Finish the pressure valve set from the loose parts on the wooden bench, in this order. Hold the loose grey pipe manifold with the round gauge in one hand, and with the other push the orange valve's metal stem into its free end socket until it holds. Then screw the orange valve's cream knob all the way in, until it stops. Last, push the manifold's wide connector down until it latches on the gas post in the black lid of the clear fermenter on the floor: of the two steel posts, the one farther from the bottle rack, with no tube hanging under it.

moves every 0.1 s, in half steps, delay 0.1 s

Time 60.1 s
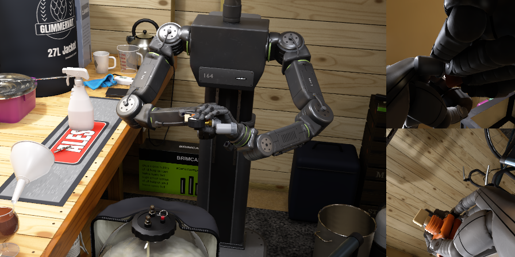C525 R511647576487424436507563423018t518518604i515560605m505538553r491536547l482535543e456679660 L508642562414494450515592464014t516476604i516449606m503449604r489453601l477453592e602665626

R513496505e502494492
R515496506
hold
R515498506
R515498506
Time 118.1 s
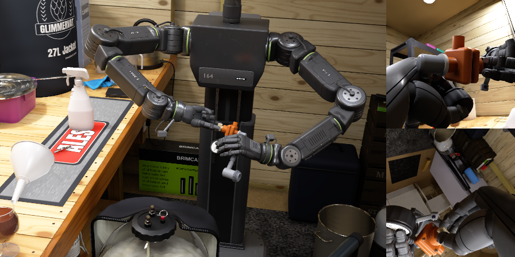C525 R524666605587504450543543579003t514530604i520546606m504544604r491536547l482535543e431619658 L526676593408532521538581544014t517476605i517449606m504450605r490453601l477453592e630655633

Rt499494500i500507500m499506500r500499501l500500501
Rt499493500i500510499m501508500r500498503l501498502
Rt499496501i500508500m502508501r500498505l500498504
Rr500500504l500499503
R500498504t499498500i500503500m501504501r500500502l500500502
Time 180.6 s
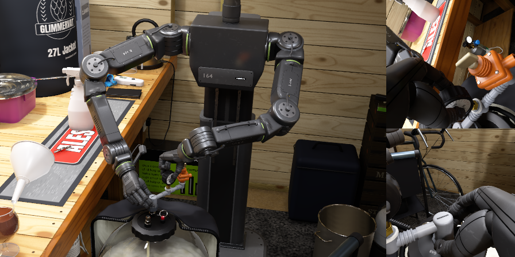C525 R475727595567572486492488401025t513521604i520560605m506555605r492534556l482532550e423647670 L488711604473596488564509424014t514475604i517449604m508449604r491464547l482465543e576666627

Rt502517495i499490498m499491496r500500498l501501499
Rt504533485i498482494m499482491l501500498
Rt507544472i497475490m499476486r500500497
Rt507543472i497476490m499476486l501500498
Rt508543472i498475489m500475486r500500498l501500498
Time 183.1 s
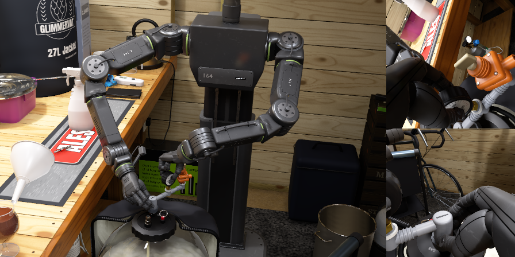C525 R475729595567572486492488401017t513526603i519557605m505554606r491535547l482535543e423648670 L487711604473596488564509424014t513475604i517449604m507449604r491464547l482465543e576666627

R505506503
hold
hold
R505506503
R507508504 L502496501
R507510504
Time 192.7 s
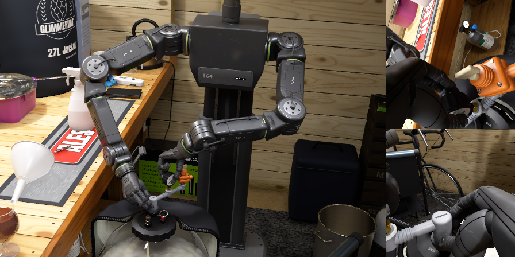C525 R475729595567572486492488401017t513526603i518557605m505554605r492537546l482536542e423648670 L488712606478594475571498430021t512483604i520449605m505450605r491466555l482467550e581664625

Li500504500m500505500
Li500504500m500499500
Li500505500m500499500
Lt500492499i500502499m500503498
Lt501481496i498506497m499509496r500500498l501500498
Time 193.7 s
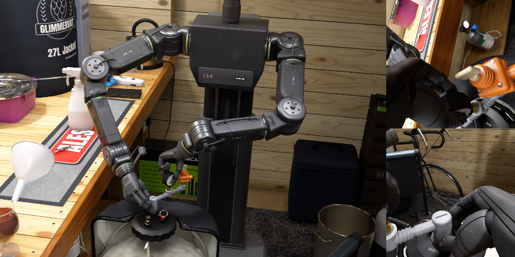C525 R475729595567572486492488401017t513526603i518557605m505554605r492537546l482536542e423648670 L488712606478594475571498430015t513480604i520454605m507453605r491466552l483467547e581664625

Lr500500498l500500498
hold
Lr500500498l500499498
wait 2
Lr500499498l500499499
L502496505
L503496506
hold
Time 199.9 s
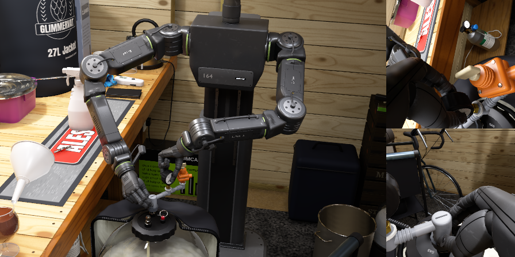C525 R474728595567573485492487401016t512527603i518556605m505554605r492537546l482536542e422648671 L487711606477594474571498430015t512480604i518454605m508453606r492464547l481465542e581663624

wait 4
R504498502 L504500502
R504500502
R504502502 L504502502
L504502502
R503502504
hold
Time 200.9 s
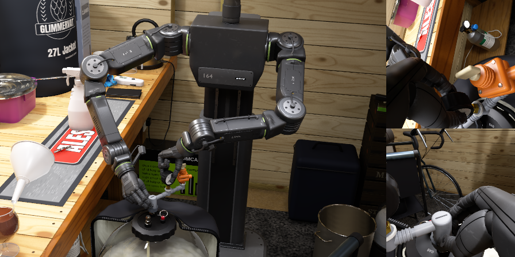C525 R474728595567573485492487401016t511527603i518556605m505554605r492537546l482536542e422648671 L487711606477594474571498430015t512480604i518454605m508453606r492464547l481465542e581663625

hold
Li500512495m496514492
hold
hold
R504498502 L503498504
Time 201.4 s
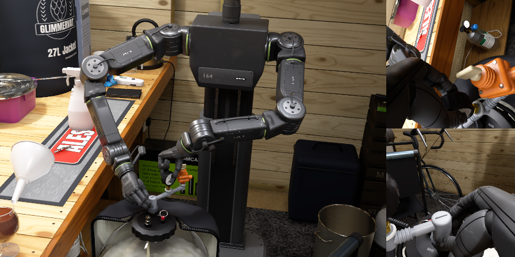C525 R474728595567573485492487401016t512527603i518556605m506554605r492537546l482536542e422648671 L487711606477594474571498430014t513480605i521454605m508453606r492464547l481465542e581663625

R504500502 L503500504
Rm498473483 L503502504
R504502502
hold
L502500501t501472490i496511495m496515491
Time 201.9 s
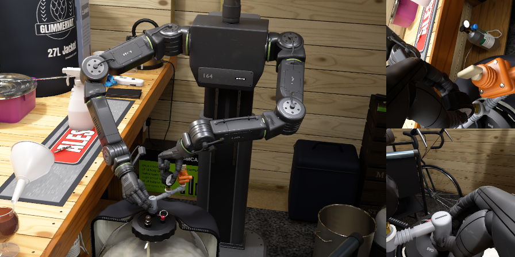C525 R474729595567573485492487401016t511527603i518556605m505554605r492537546l482536542e423648671 L487712606477594474571498430014t513481605i521454605m508453605r492464547l481465542e581664625

hold
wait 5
R505500503
hold
R503502504
Rt510543469m499473483
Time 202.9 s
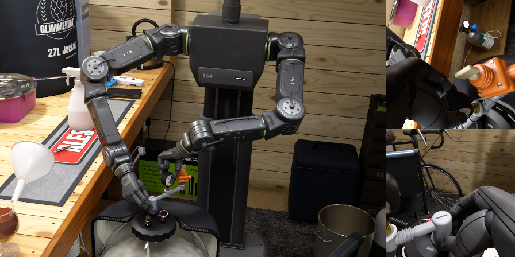C525 R474729595567573485492487401016t511527603i518557605m505554605r492537546l482536542e423649671 L487712606478594475571498430015t512480604i518454605m505453605r492464547l481465542e581664625

hold
hold
hold
R504502502
R505504503
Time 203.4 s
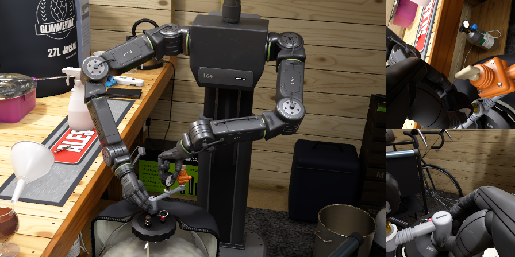C525 R474729595567573485492487401016t511527603i518557605m505554605r492537546l482536542e423649671 L487712606477594475571498430015t512480605i518454605m505453605r492464547l481465542e581664625

R505506503
hold
R505506503
R505506503502500501500
hold
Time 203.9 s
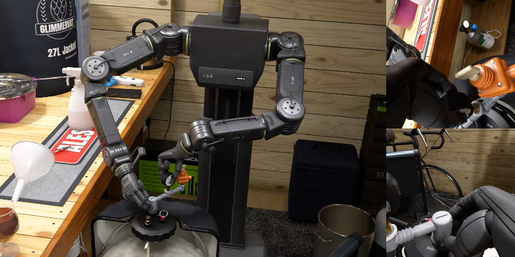C525 R474729595567572485492487401016t511527603i518557605m505554605r492537546l482536542e423649671 L487712606477594475571498430015t512480605i518454605m505453605r492464547l481465542e581664625

hold
Lt500472490
hold
hold
R505508503
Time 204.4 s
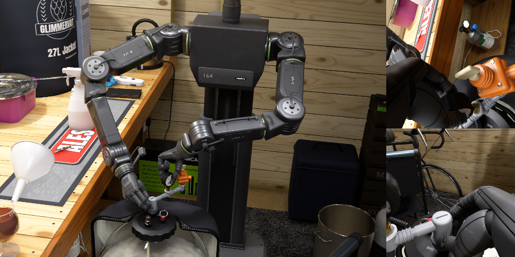C525 R474729595567573485492487401016t511527603i518557605m505554605r492537546l482536542e423649671 L487712606477594475571498430015t512480605i518454605m505453605r492464547l481465542e581664625

R508510502
hold
R508512502
hold
hold
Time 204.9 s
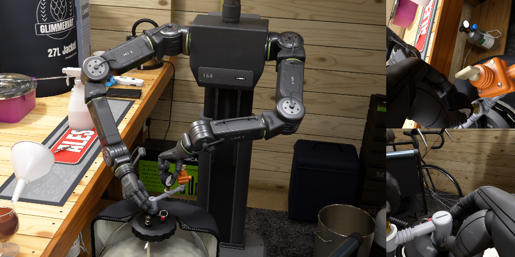C525 R474729595567573485492487401016t511527603i518557605m505554605r492537546l482536542e423649671 L487712606477594475571498430015t512480605i518454605m505453605r492464547l481465542e581664625

hold
R508514502
hold
R508516502t509544468m499474485
R510518503
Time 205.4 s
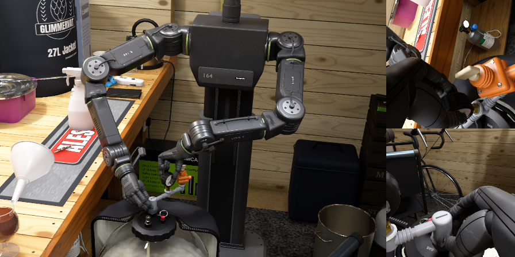C525 R474729595567572485492487401016t511527603i518556605m505554605r492537546l482536542e423649670 L487712606477594474571498430015t512480605i518454605m505453605r492464547l481465542e581664625

hold
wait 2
R511518501
R511520501
R511522501
Lt499472490
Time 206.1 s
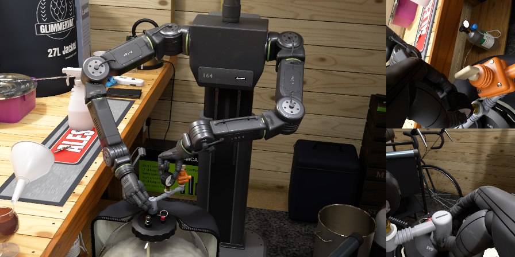C525 R474730595567572484492486401016t511527603i518556605m505554605r492537546l482536542e423649670 L487712606477594474571498430015t512480604i518454605m505453605r492464547l481465542e580664625

hold
hold
hold
hold
L502496501t499479494i499508497m500512494
Lt499493499i500503499m500504498
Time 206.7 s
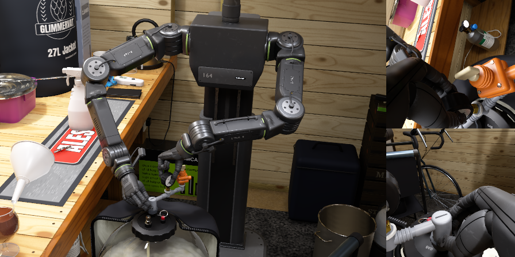C525 R474730595567573484492486401016t511527603i518556605m505553605r492537546l482536542e423649670 L487713606477594474571498430015t512481605i518454605m505453605r492464547l481465542e580664625

Lt500501500i500499500m500499500
L502496501i500498500
Lt500500499i500497500m499498500
Lt499500499i500497500m499497500
Lt499503499i500493500m500492500r500501501l500501501
Lt500507500i500486500m500486500l501502502
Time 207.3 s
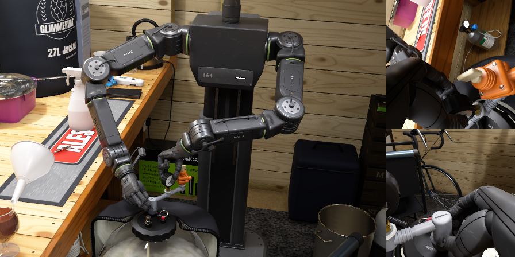C525 R474730595567573484492486401016t511527603i518556605m505553605r492537546l482536542e424649670 L487712607477594474571498430022t512485604i518451605m504450606r492464547l481465542e580664625

Lt500512500i501482500m501482500r500502505l500501503
Lt501509500i501485500m501485500r500501504l501501505
Lt501503500
Lt500497500r500499503l500500503
Lt500496500r500499503
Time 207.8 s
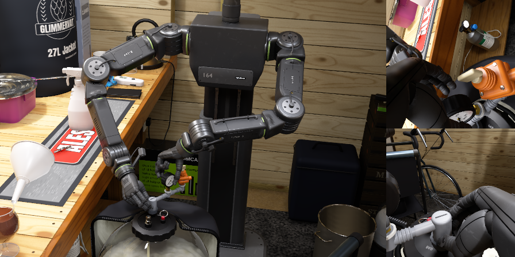C525 R474730595567573484492486401016t511527603i518556605m505553605r492537546l482536542e424649670 L487712607478594474571498430051t513495604i519431605m505431606r492466552l482467548e580664625

R512522502 Ll500500501
Lr500500502l500500501
hold
Lr500501501
Ll501501501
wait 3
L502502496
L503502495
hold
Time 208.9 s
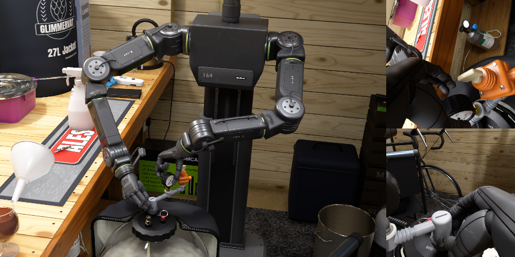C525 R474730595567573484492486401016t511527603i518556605m505554605r492537546l482536542e424650670 L487712607478594474571498430049t513491604i519431605m505430606r492466555l482467550e580664625

hold
L502502496
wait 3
R512520502
R511516501
R510514503
R508510502
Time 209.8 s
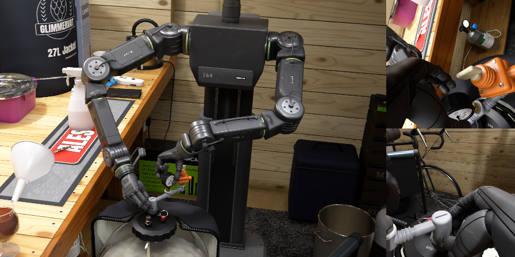C525 R474730595567573484492486401016t511527603i518556605m505554605r492537546l482536542e424650670 L487712606478594474571498430049t513491604i519431605m505430606r492466555l482467550e580664625

R508506502
R505502503
R505500503
hold
R505500503
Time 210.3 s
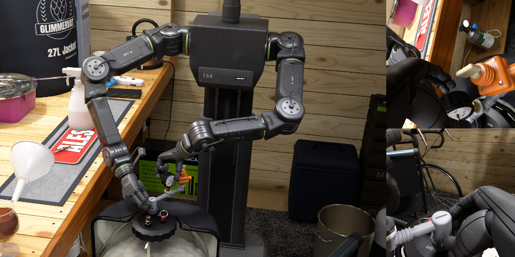C525 R474730595567573485492487401016t511527603i518556605m505554605r492537546l482536542e423649671 L487713606478594474571498430049t513491604i519431605m505430606r492466555l482467550e580664625

hold
hold
R504500502
R504498502
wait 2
Rt508539475i499476490m499477487
Rt507534482i500480493m499480490
Rt507533482i500481493
R505496503t506535480i499479492m498479489
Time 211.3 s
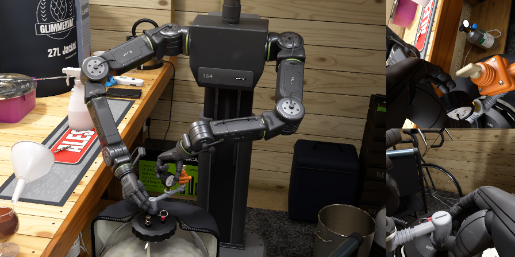C525 R474730595567573485492488401016t512527603i520557605m507554605r492537546l482536542e423649671 L487713606478594474571498430049t513491604i519431605m505430606r492466555l482467550e580664625

Rt506539475i496477490m496477486
Rt506543470i495474488m495475484
Rt508544468i495473487m496474483
R503498504
R501500503t507536480i497479492m498479489
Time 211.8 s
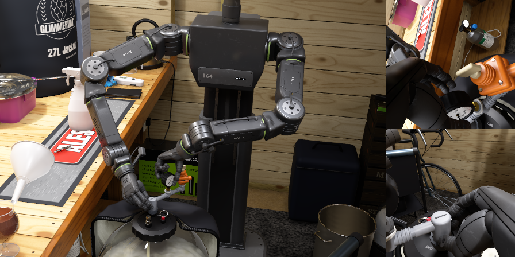C525 R474730595567573485492488401016t511527603i520557605m506554605r492537546l482536542e423649671 L487713606478594474571498430049t513491604i519431605m505430606r492466555l482467550e580664625

Rt502514495i499492498m499492497
Rt499500500i501500500m499500500
Rt499499500i501501500m499501500
Rt500499500i501502500m500502500
Rt500498500i500502500m500503500
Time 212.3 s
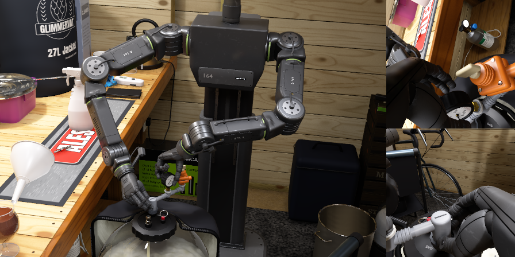C525 R474730595567573485492488401020t511525603i520559606m506555606r492537546l482536542e423649671 L487713606478594474571498430049t513491604i519431605m505430606r492466555l482467550e580664625

Rt500493500i500505500m500506500r500499501l500499501
Rt500486501i500510500m500511500r500497503l501497502
Rt501488501m500510500r500499504l500499503
Ri500505500r500499506l500499505
Ri500500499l500499505
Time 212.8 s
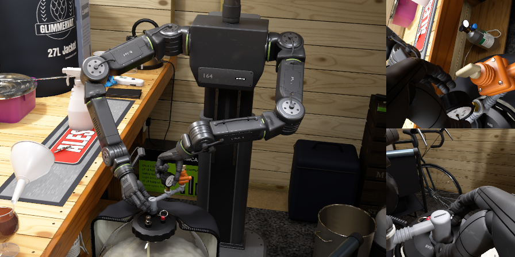C525 R474730595567573485492488401040t512514604i520568606m506565606r492534549l482533544e423649671 L487713606478594474571498430049t513491604i519431605m505430606r492466555l482467550e580664625

Ri500498500r500500503
Ri500499500r500500502l500500501
R499494502r500500502l501500501 L503494504
R494490503 L504488505
R488482505 L508480506
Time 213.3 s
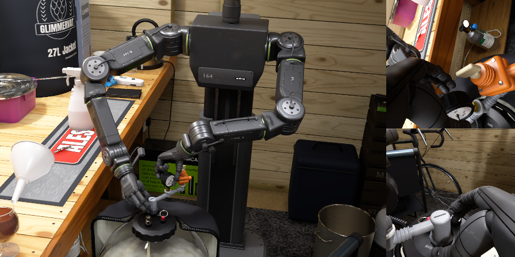C525 R473730595567573485492488401045t512511604i520568605m506568606r492534554l482533549e423649671 L487712606478594474571498430049t513491604i519431605m505430606r492466555l482467550e580664625

R482474509l500500501 L509472509
R473464513496500500500 L511462513
R467452516490500502500e474476536 L518450514
R461440522483500502500e467480555 L526438516
R457428529475500505500r500499500e462482572 L534428518
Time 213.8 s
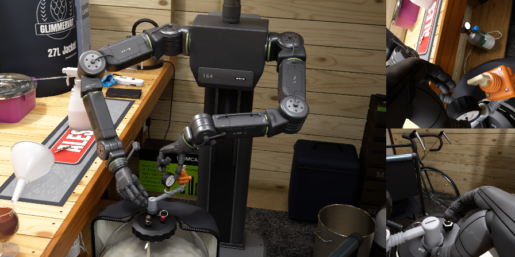C525 R468724596567573483492485401045t512511604i520568605m506568606r492534555l482533550e420645674 L488706607478594474571498430049t513491604i519431605m505430606r492466555l482467550e583662624

R457426534470500505500e463478573 L544420519
R463428532468500506500e470482570 L551416520e551460484
R471442525473500504500 L551420518
R481458519480500503500 L548432516
R489476512 L538446513
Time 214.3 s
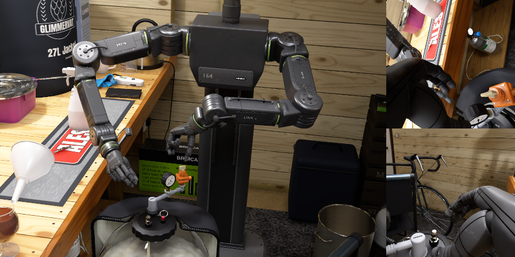C525 R460711601564570470492467406045t512511604i520568605m506568606r492533555l482533550e413641689 L497690611477594474571498430049t513491604i519431605m505430606r492466555l482467550e594654621

R496486507493500501500 L529460509
hold
hold
hold
hold
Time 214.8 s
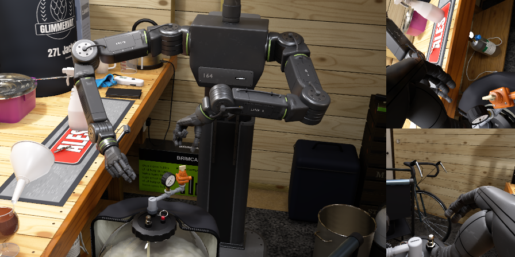C525 R459709602564570468493464407045t512511604i520568605m506568606r492533555l482533550e412641690 L500686612478594474571498430049t513491604i519431605m505430606r492466555l482467550e597652620

L503498504
hold
hold
hold
hold
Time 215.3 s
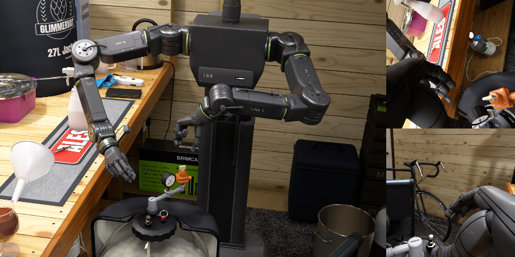C525 R460709602564570468493464407045t512511604i520568605m506568606r492533555l482533550e412641690 L501686612478594474571498430049t513491604i519431605m505430606r492466555l482467550e597652620

hold
hold
hold
hold
hold
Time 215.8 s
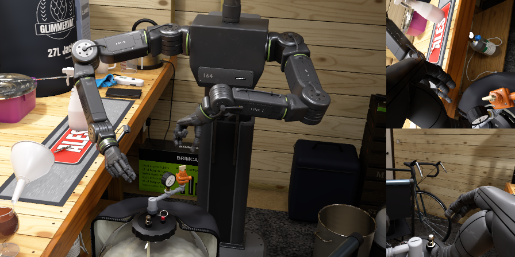C525 R460709602564570468493464407045t512511604i520568605m506568606r492533555l482533550e412641690 L501686612478594474571498430049t513491604i519431605m505430606r492466555l482467550e597652620

hold
hold
hold
hold
hold
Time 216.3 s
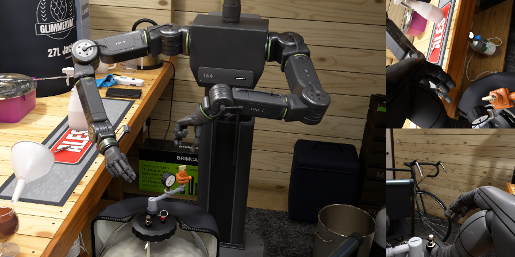C525 R460709602564570468493464407045t512511604i520568605m506568606r492533555l482533550e412641690 L501686612478594474571498430049t513491604i519431605m505430606r492466555l482467550e597652620

done
